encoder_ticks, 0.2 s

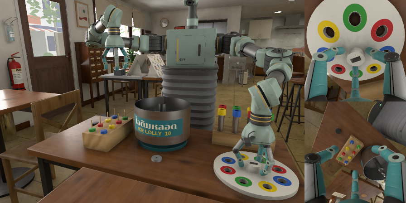R joints 101 69 -75 125 -124 137 97, 359 -339 1046, 0 0 -100, 0 100 0, 91, tips 0 -54 147, 46 27 147, -46 27 147. L joints 77 29 -97 56 -117 86 -87, 615 272 752, -1 0 -100, 0 -100 0, 60, tips 0 38 146, 33 -19 146, -33 -19 146. Torso joints 332. Base. Camera 1276 107 1129, -93 -26 -25, -27 96 -1
3192,2835,1190,3468,633,3610,3150,91,0,-54,147,46,27,147,-46,27,147,2921,2380,945,2683,714,3028,1055,60,0,38,146,33,-19,146,-33,-19,146,332,0,0,2048

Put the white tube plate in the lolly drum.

3192,2835,1190,3468,633,3610,3151,92,0,-54,147,46,27,146,-46,27,146,2919,2380,946,2685,712,3024,1059,49,0,29,145,24,-14,143,-24,-14,143,332,0,0,2048
